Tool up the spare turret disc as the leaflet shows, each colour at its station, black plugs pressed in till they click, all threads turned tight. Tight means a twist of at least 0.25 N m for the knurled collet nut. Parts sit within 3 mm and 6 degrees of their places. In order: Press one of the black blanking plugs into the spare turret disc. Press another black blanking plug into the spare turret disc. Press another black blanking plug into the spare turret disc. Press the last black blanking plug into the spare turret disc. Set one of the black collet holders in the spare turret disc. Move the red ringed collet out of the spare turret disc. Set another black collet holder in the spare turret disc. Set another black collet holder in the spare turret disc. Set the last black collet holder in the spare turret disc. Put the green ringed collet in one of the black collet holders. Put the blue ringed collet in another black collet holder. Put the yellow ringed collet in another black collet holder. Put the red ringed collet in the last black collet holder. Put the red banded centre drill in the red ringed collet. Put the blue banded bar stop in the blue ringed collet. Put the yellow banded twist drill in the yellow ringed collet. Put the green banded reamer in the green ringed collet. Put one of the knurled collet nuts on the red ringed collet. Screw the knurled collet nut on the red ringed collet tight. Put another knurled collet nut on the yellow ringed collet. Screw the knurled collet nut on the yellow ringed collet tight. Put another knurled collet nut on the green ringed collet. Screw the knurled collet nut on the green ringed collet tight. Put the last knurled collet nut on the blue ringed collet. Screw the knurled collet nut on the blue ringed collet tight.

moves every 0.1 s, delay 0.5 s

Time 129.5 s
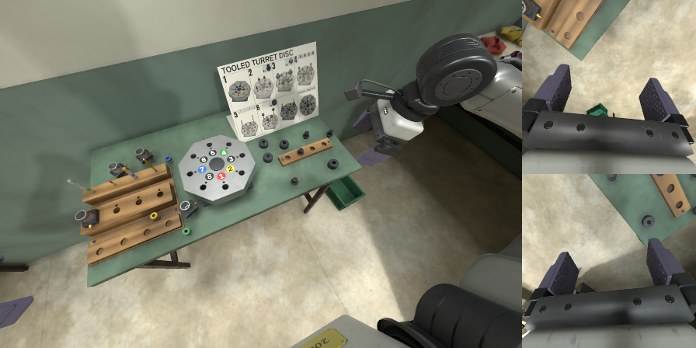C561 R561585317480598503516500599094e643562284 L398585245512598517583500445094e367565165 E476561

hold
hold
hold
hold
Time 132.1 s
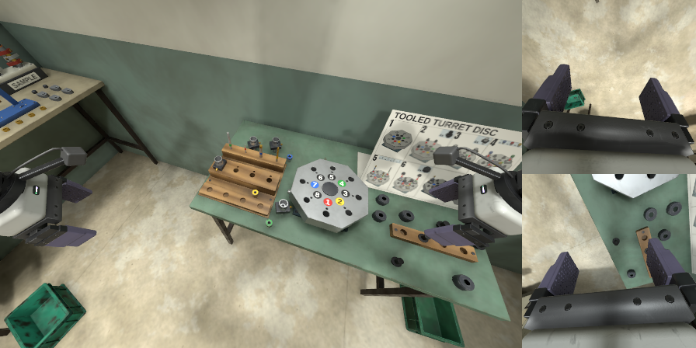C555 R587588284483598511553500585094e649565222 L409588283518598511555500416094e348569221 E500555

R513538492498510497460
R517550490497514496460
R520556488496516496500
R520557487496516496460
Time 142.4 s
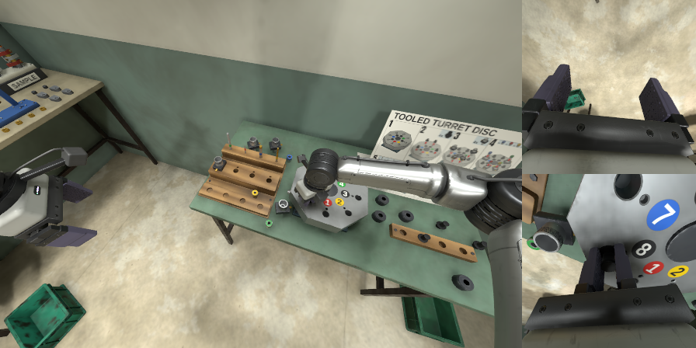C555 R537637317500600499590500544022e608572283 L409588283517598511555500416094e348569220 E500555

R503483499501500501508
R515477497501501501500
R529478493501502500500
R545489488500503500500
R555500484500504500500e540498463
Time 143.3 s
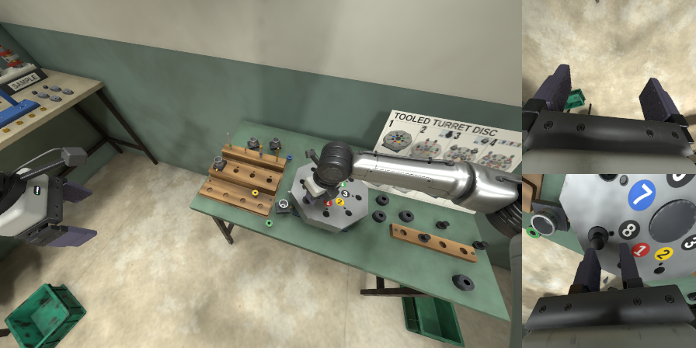C555 R546628315500600501591500542035e619568274 L409588283517598511555500416094e348569220 E500555

R560508483500504499500
R560508484500504500500
R560508484500505500500e518504453
R560507484500505500500e515503456
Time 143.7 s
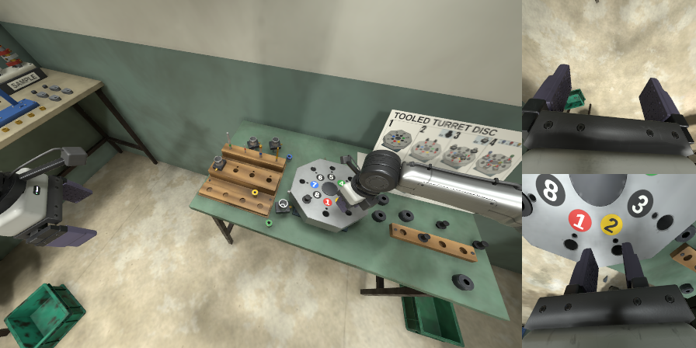C555 R572630308499600501593500536035e636569254 L409588283517598511555500416094e348569221 E500555

R560508484499505500500e511503459
R559510484499504499500
R554515485500504499500
R546520488500504500500
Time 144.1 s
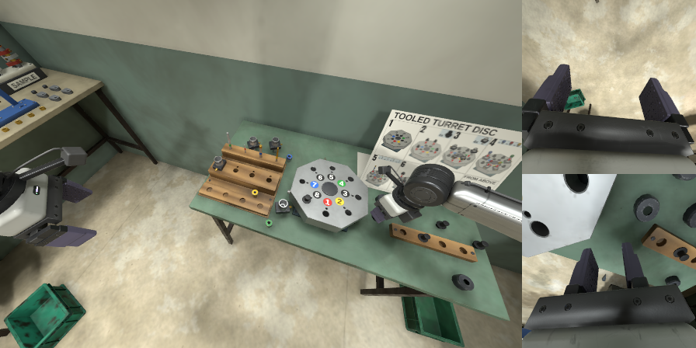C555 R599634301499600500596501529035e647572233 L409588283517598511555500416094e348568221 E500555

R530520492500503500500
R515516496
R505509499
R501503500
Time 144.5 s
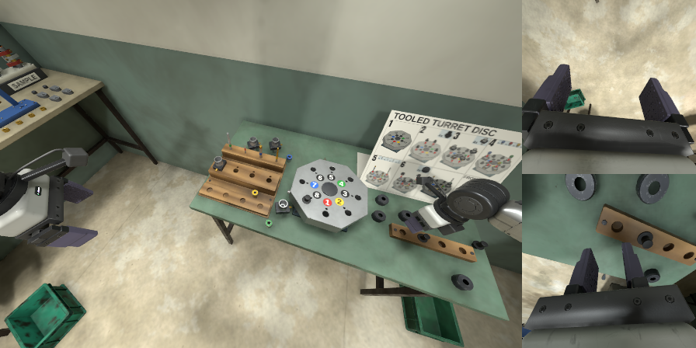C555 R624638294500600499597500523035e650574217 L409588283517598511555500416094e348569220 E500555

hold
hold
R500506500
R500512499
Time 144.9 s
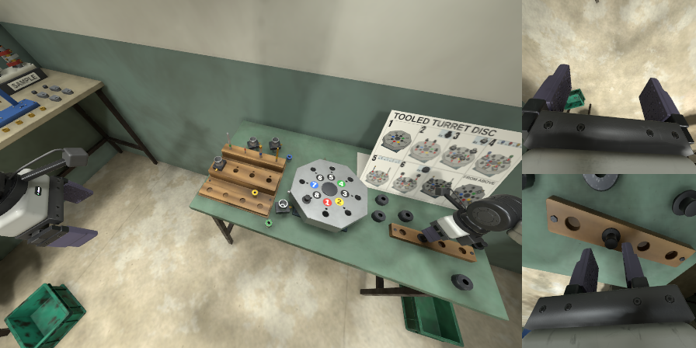C555 R636646291499600499598501519035e651575214 L409588283517598511555500416094e348569221 E500555

R500517500
R500519501
R500515501
R500509500
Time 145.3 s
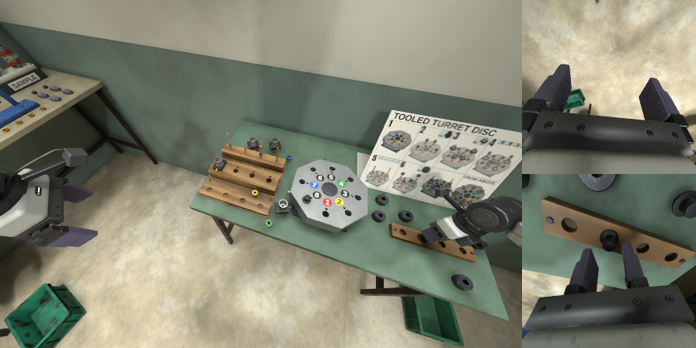C555 R636647291500600499598500519035e651575215 L409588283517598511555500416094e348569220 E500555

R500504499
hold
R500500500
R500500500500500500465
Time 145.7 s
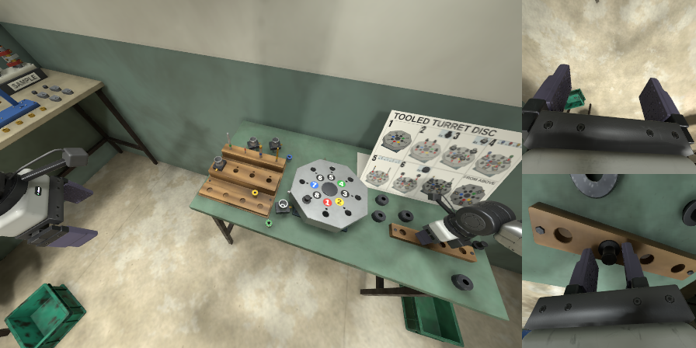C555 R636655291500600499598501519035e650576217 L409588283517598511555500416094e348569221 E500555

hold
hold
hold
hold
hold
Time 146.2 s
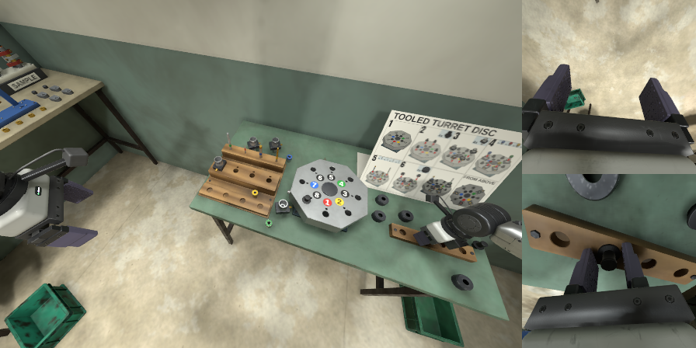C555 R636656291500600500598500519035e650576217 L409588283517598511555500416094e348569221 E500555

hold
hold
R500495499
R498489499
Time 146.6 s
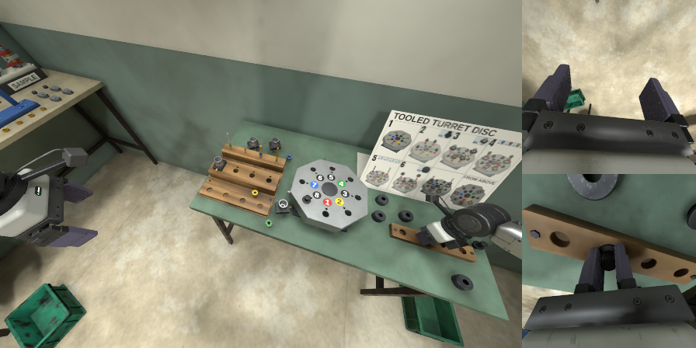C555 R636656291500600499598500519018e650576217 L409588283517598511555500416094e348569220 E500555

R492480503
R482472509
R471470517
R461473522
R456476525e493492533 Le501500500
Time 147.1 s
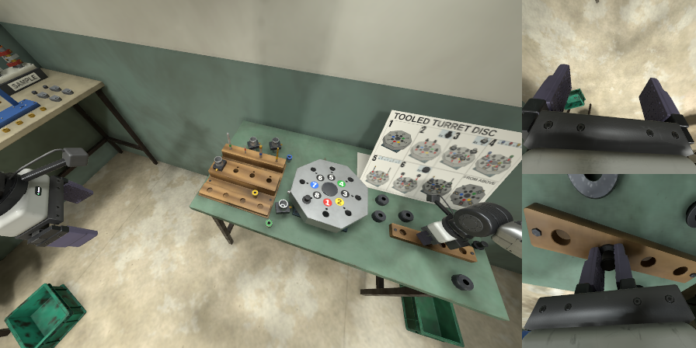C555 R636653290500600500598500519017e651576216 L409588283517598511555500416094e348569220 E500555

R454478525
R455478525
R455479525
R454479526e483489541
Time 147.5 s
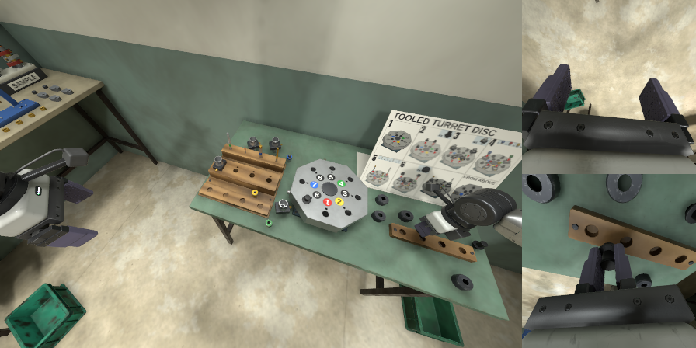C555 R624641297500600500598500519017e650575222 L409588283517598511555500416094e348569221 E500555

R454480525
R458487523
R463497520
R475505514
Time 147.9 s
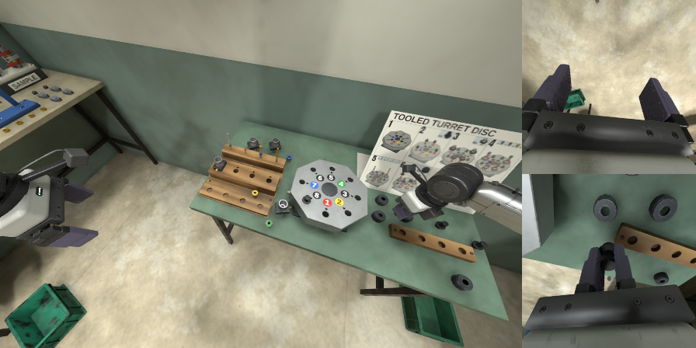C555 R604632307500600499598500519017e645572238 L409589283517598511555500416094e348569221 E500555

R487508508
R495506503
hold
hold
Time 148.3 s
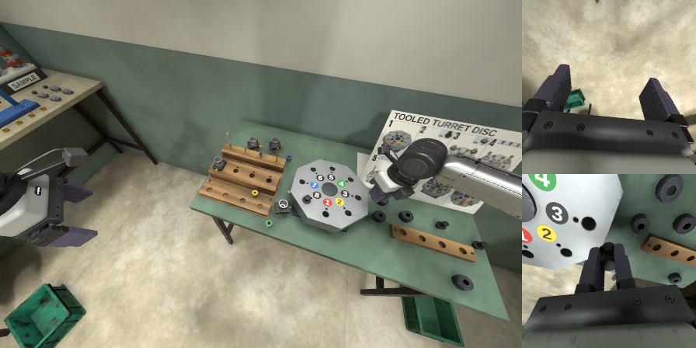C555 R586626317500600499598500519017e636568254 L409588283517598511555500416094e348569221 E500555

hold
R500505499499500499509
R500509498
R500511499
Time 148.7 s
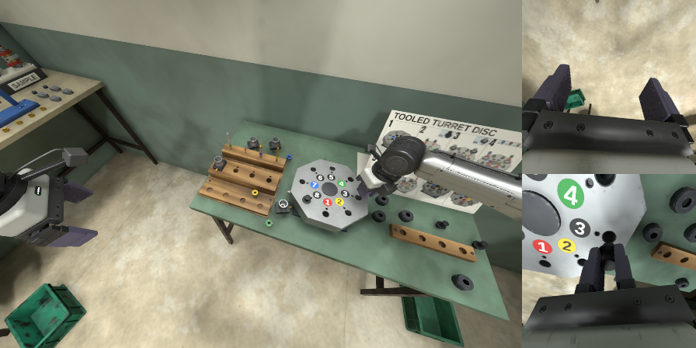C555 R582628319500600499598500519017e634568258 L409588283517598511555500416094e348569221 E500555

R500512500
R500511500
R500509500
R500509499
R500511498
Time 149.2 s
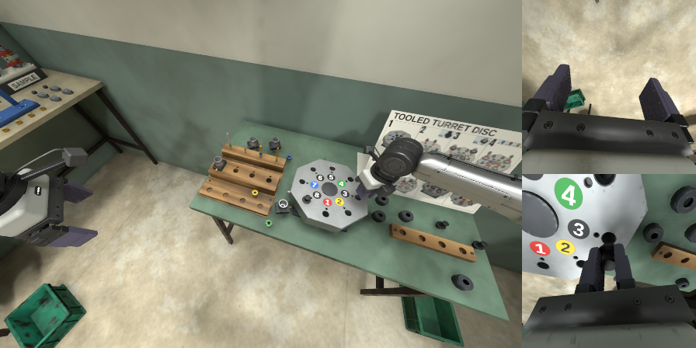C555 R582631319501600499598500519017e634570258 L409588283517598511555500416094e348569221 E500555

R500515496499500500500e498502502
R500517494
R501516493
R501518493
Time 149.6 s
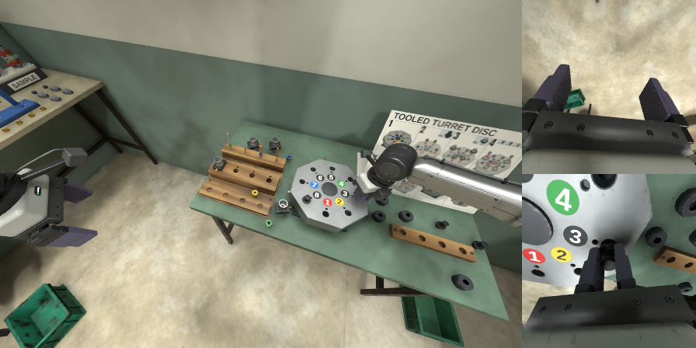C555 R582635319500600499598500519018e634571259 L409588283517598511555500416094e348569221 E500555

R501515493
hold
hold
R500508495
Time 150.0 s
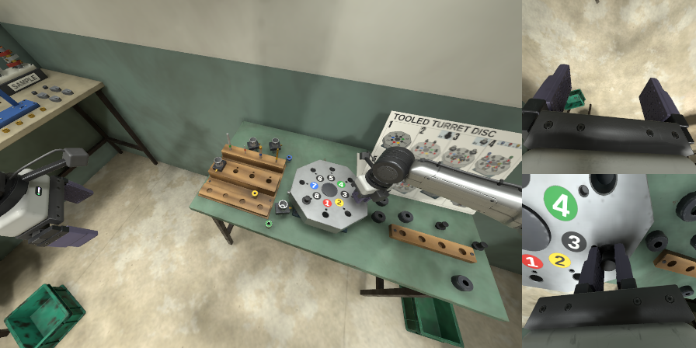C555 R582638319500600500598500519018e633572259 L409589283517598511555500416094e348569220 E500555

R499502497498500499510
R499501497498500499509
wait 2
R500500499
R500494500500500501500
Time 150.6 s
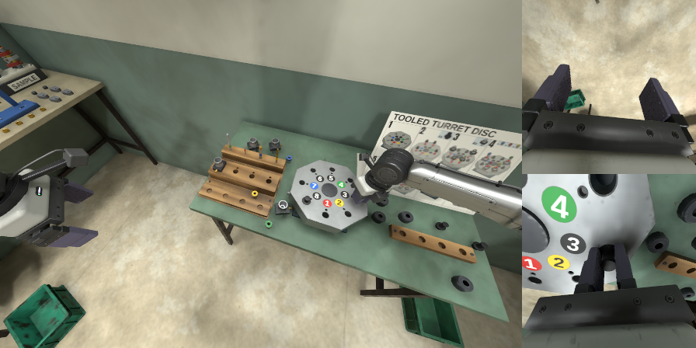C555 R582638319500600500598500519018e633572259 L409589283517598511555500416094e348569220 E500555

R502487500501500501500
R511480498
R521479496501500500507
R535488492
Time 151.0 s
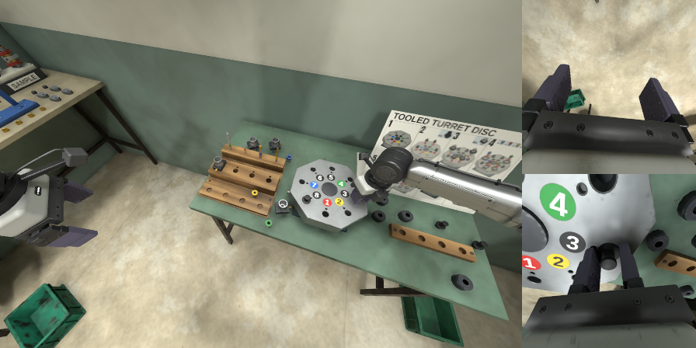C555 R582638319501600499598499519028e633571259 L409588283517598511555500416094e348569221 E500555

R547500489
R554509488e517503467
R555512488e515502468
R554512488
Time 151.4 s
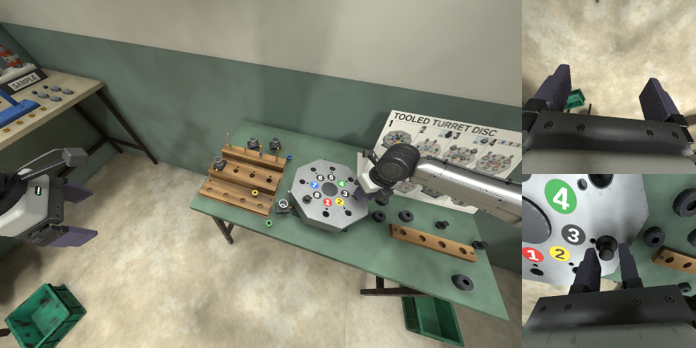C555 R585631319500600500598500519027e636569255 L409588283517598511555500416094e348569221 E500555

R554513488
R555513488
R555512488
R555512488
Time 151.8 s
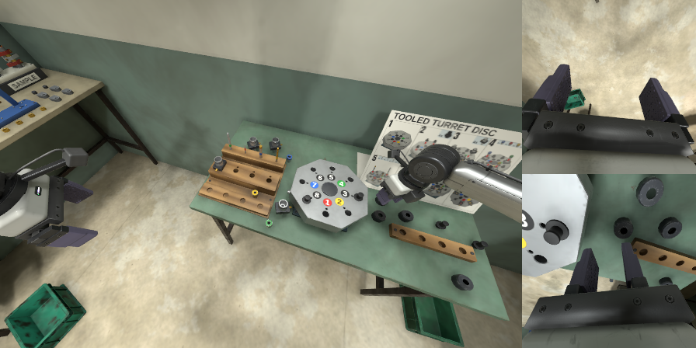C555 R606632314500600500598500519034e644571241 L409589283517598511555500416094e348569221 E500555

R554513488
R550515488
R545517490
R532516493
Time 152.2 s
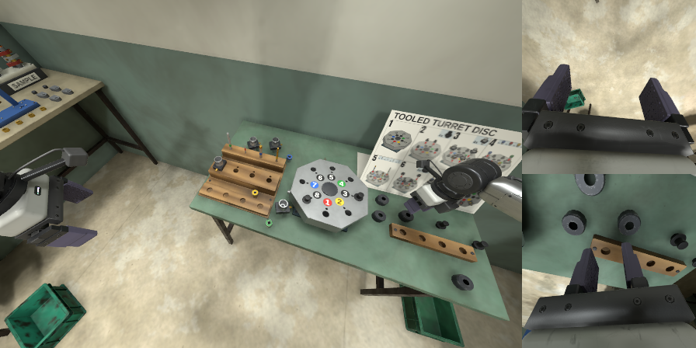C555 R630637309500600500598500519034e648573230 L409588283517598511555500416094e348569221 E500555

R518513496
R507507499
hold
hold
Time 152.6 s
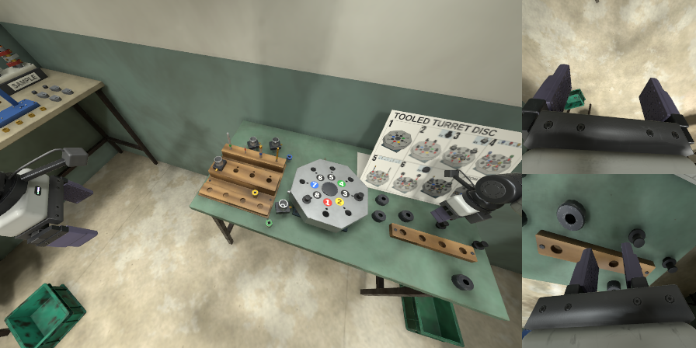C555 R653643304500600500598500519034e649575226 L409588283517598511555500416094e348569221 E500555

hold
hold
R500506499
R500512499
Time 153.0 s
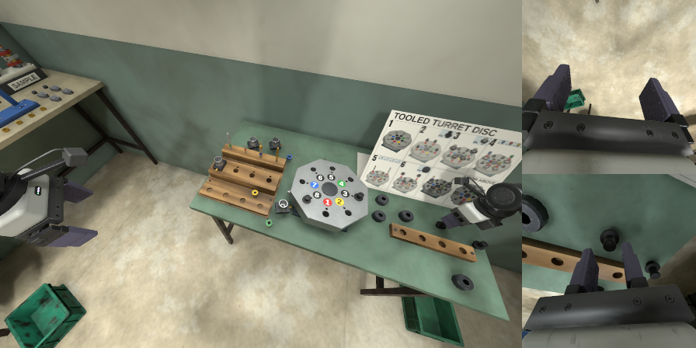C555 R660648303500600500598500519034e649576226 L409588283517598511555500416094e348569221 E500555

R500517500
R500519501e498502508
R500515501e499500509
R501509500
R501504500
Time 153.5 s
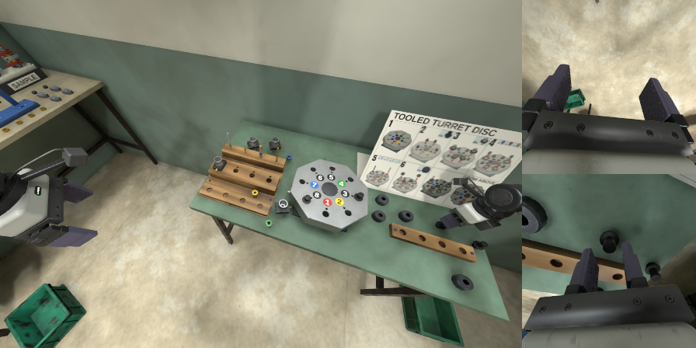C555 R660650302500600500598500519034e649576226 L409588283517598511555500416094e348569221 E500555

hold
hold
R500500500500500500466
hold
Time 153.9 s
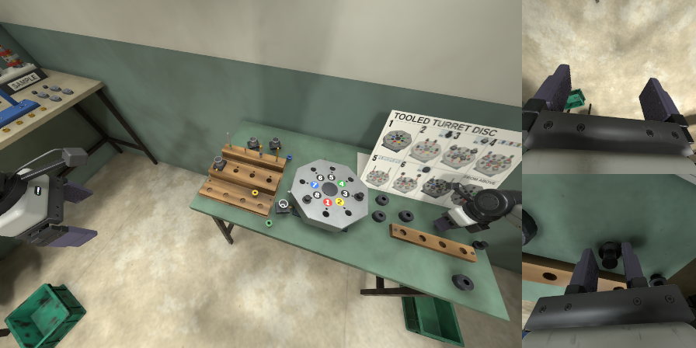C555 R660657303500600500598500519034e648577229 L409588283517598511555500416094e348570221 E500555

hold
hold
hold
hold
hold
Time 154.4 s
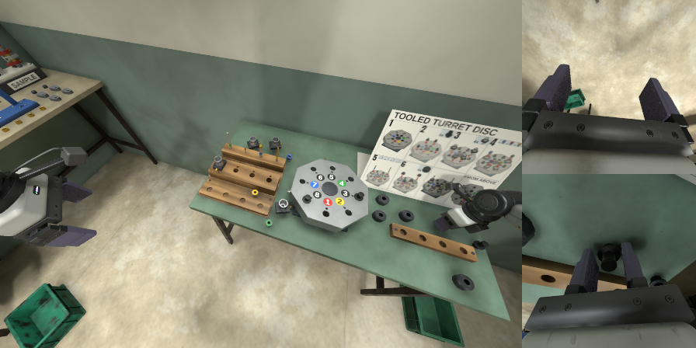C555 R660657303500600500598500519034e648576229 L409588283517598511555500416094e348569221 E500555

hold
R495496502
R487491505499500500500
R474486513
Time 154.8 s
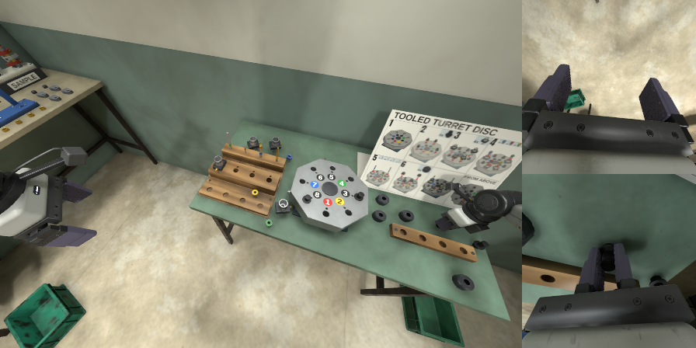C555 R660657303500600500598500519017e648576229 L409588283517598511555500416094e348569221 E500555

R460482521
R452481526
R449481527
R448481527
R448481528
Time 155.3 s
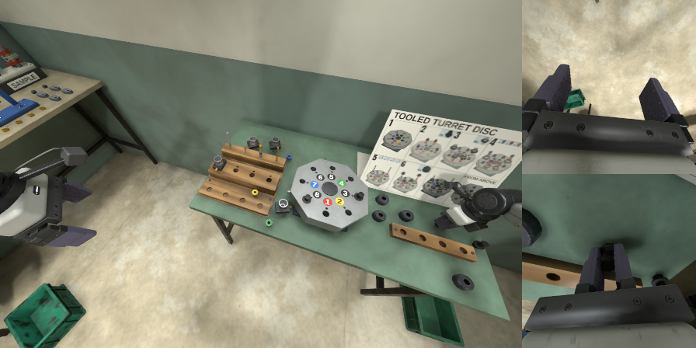C555 R656654304500600499598500519017e648576230 L409588283517598511555500416094e348569221 E500555

R448481528e486492532
R448480528e482490534
R448481527e481491533
R449482527e478493534
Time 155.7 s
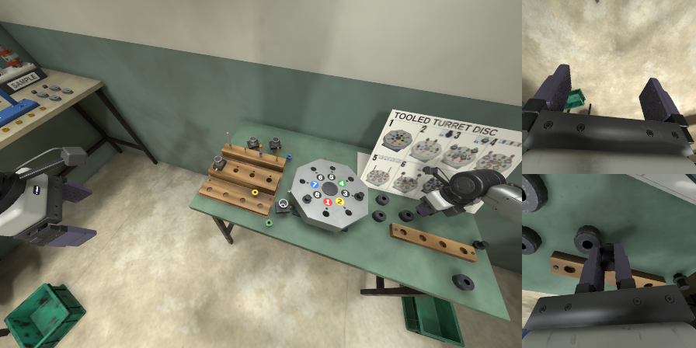C555 R635646315500600499598500519017e644574240 L409588283517598511555500416094e348569221 E500555

R448481528e475491534
R448481528e471491536
R448481528e469492534
R449482527501500500500e467492533
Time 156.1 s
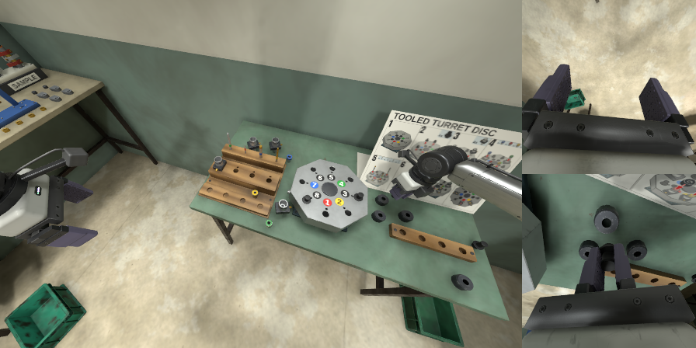C555 R612638327500600499598500519017e637571254 L409589283517598511555500416094e348569221 E500555

R452490525e466496531
R457498523e466499528
R470506516
R483509509
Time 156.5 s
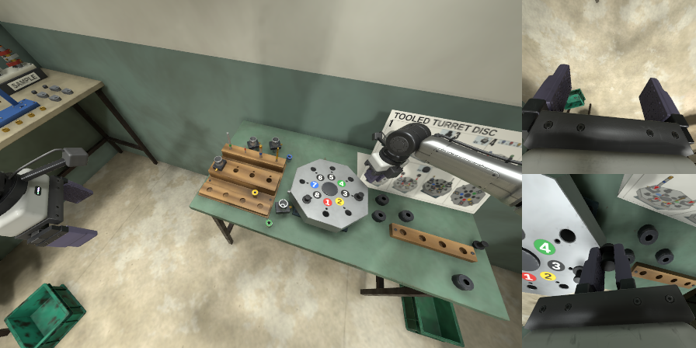C555 R589629339500600499598500519017e624567270 L409588283517598511555500416094e348569221 E500555

R494507503
R499503500
hold
hold
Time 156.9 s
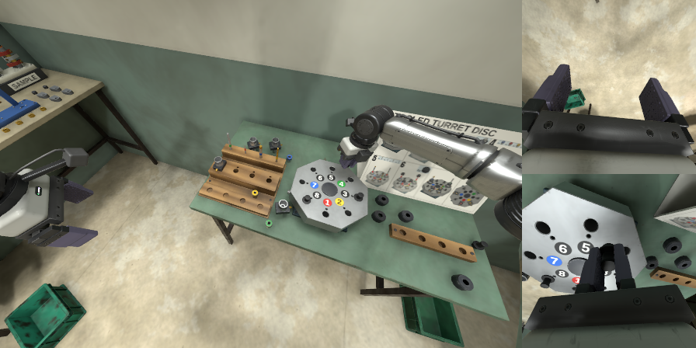C555 R569626349500600499598500519017e610567281 L409589283517598511555500416094e348569221 E500555

R500505500499500500500
R501510500
R500512500499500500500
R500512500
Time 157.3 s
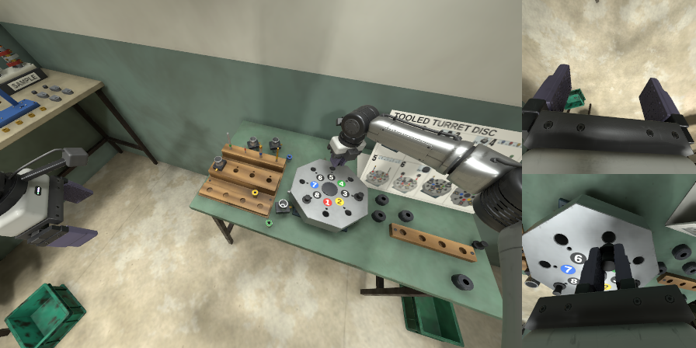C555 R567629351500600500598500519017e609568282 L409588283517598511555500416094e348569221 E500555

R500512500
R500510499
R500510499
R501514498
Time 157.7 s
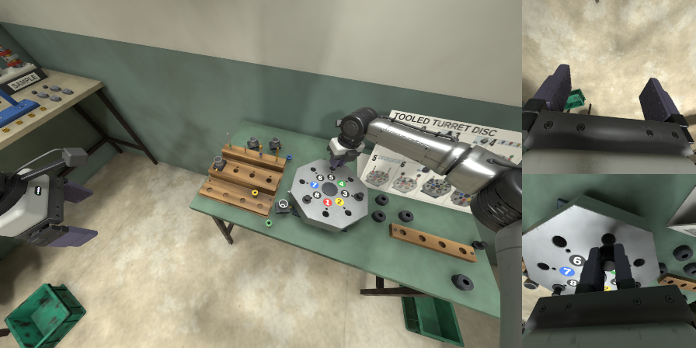C555 R567631350500600499598500519017e608570283 L409588283517598511555500416094e348569221 E500555

R501518495
R501518494
R501521494
R501522494498500499500
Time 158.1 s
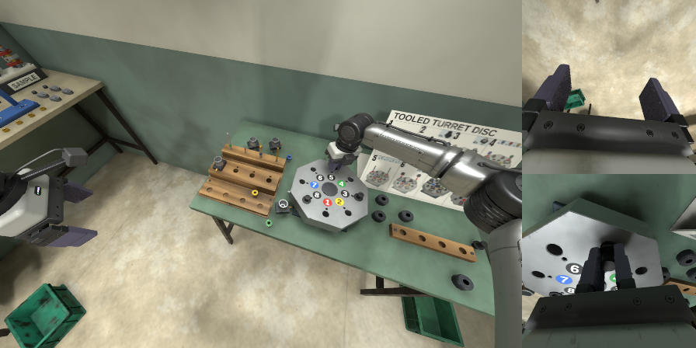C555 R567635351500600499598500519017e608571283 L409588283517598511555500416094e348569221 E500555

R502520493498500499509
R502520493498500499490
R502520493498500499491
hold
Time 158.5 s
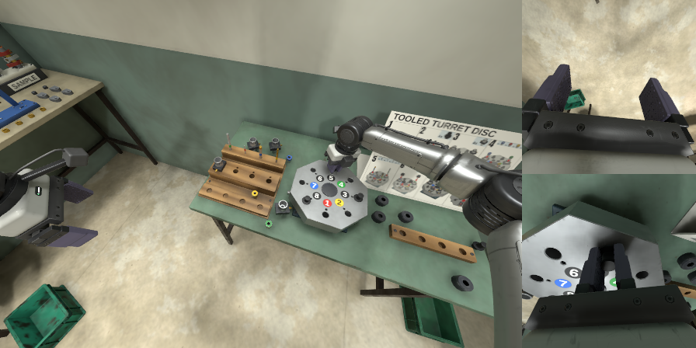C555 R567638351500600500598501519017e608573282 L409589283517598511555500416094e348569220 E500555

hold
hold
hold
hold
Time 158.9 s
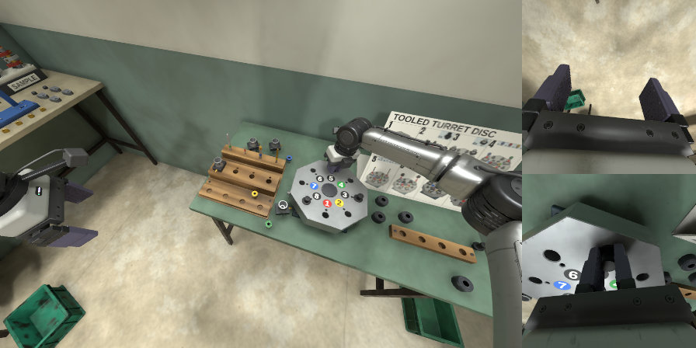C555 R567638350500600500598500519017e608573282 L409589283517598511555500416094e348569220 E500555

R501511496
R500503498498500499510
R500501498
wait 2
R501500499e500496501
R500493499500500501500e501492499
R502484499501501501508
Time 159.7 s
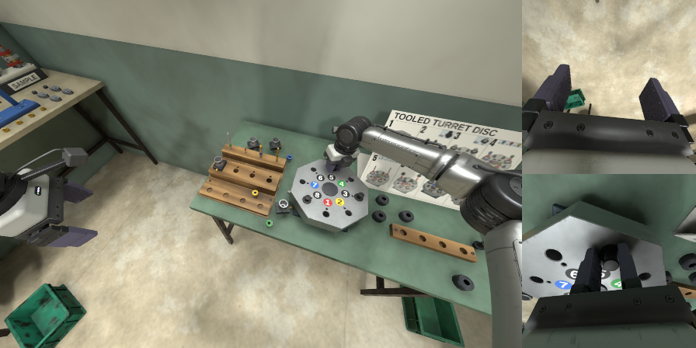C555 R566637350500600499598500519027e608573283 L409588282517598511555500416094e348569221 E500555

R513478494501504500500
R525477487501506500500
R539488478500510500500
R548500471500513500500
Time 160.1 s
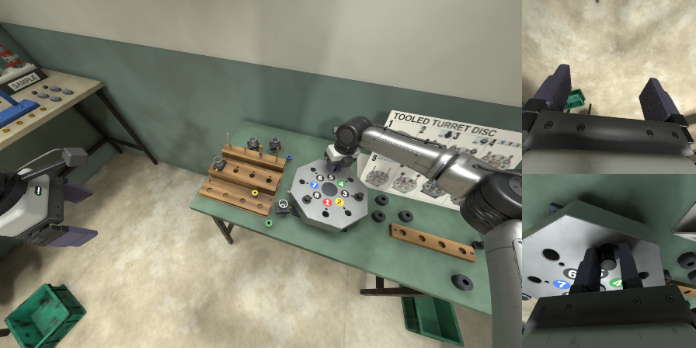C555 R567637350500600498598500519027e608572283 L409588283517598511555500416094e348569221 E500555

R553507468500514500500e538501463
R554509468499514500500e535502461
R554509469499514500500e531503461
R554508470500514500500e528504461
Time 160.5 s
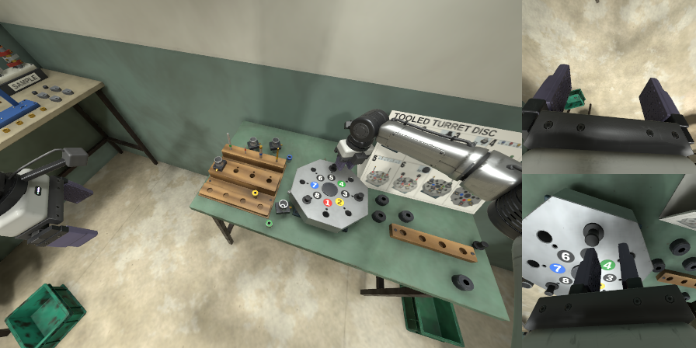C555 R577628345500600500599500510034e618568275 L409588283517598511555500416094e348569220 E500555

R554508469500514500500e526504458
R553509469500514500500
R553509469500514500500
R554509469499514500500
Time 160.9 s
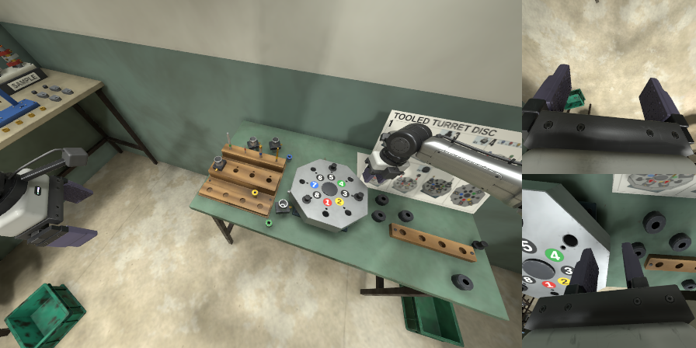C555 R600632332500600500599500489035e633569259 L409588283517598511555500416094e348569221 E500555

R554509469499514500500
R554508469500514500500
R554508469500514499500
R553509469500514499500
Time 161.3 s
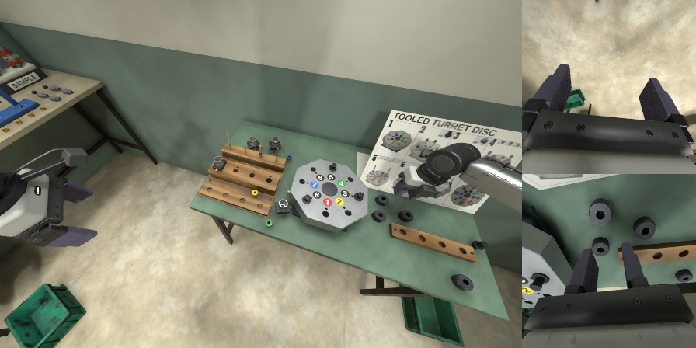C555 R624635318499600500595501468035e644571241 L409588283517598511555500416094e348569221 E500555

R553509469500514500500
R553509469500514500500
R551510471500514500500
R546512474500513499500
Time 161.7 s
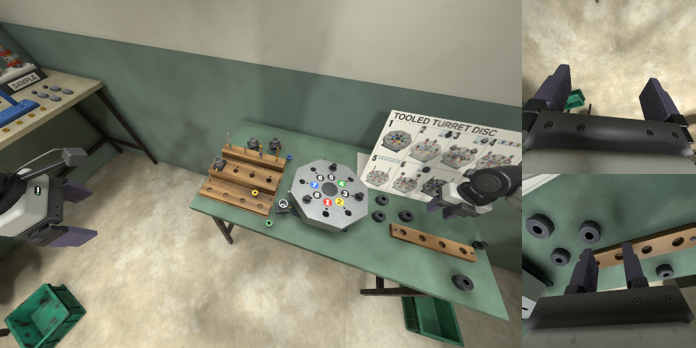C555 R648639305499600500586500449035e649574225 L409588283517598511555500416094e348569221 E500555

R534513481500509499500
R520512489500505500500
R508508496
hold
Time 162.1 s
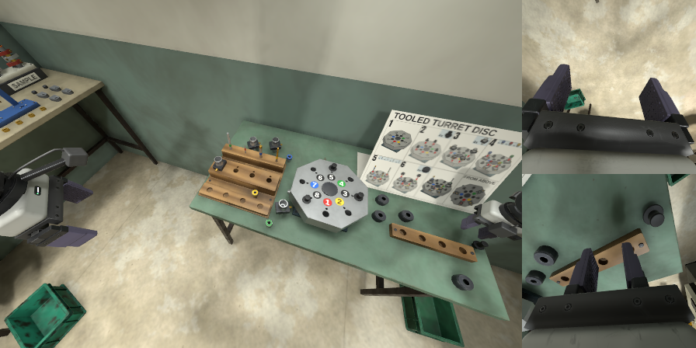C555 R671643292499600500573501431035e651575216 L409588283517598511555500416094e348569221 E500555

hold
hold
R500505500
R501512499
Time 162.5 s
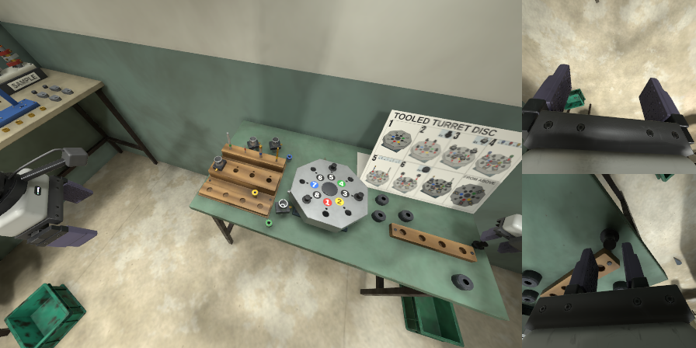C555 R681648286499600500566501425035e651576215 L409588283517598511555500416094e348569221 E500555

R500518500
R500520500
R500515500
R501509500
hold
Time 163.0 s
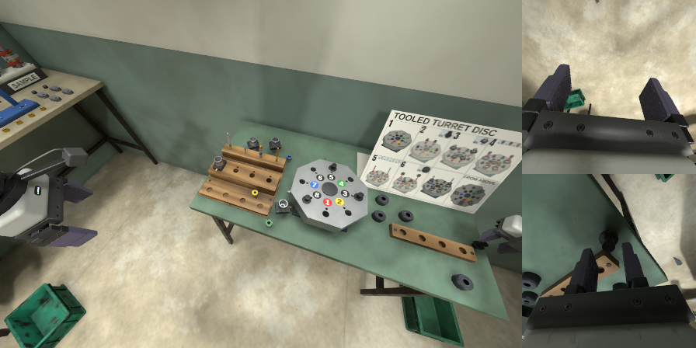C555 R681649286499600500566501425035e651576215 L409588283517598511555500416094e348569221 E500555

R500501500
hold
R500500500500501500465
hold
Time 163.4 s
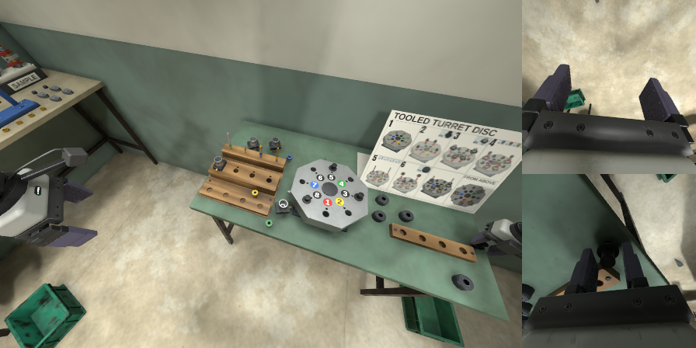C555 R681656286499600500566500425035e650577218 L409588283517598511555500416094e348569221 E500555

hold
hold
hold
hold
